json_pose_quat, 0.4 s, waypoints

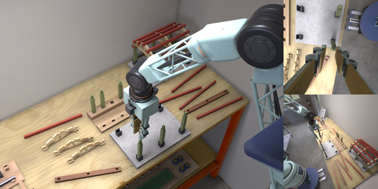R 592 218 205, 1 0 -100, -100 -1 -1, 29. Base. Camera -61 730 1379, 52 -41 -75, -60 -80 3
{"arm": {"position": [0.592, 0.218, 0.205], "rotation": [0.002, -0.709, 0.705, -0.003], "gripper": 0.029}, "base": [0.000, 0.000, 0.000]}

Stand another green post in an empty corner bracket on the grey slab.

{"arm": {"position": [0.755, 0.206, 0.228], "rotation": [0.001, -0.709, 0.705, -0.002], "gripper": 0.032}}
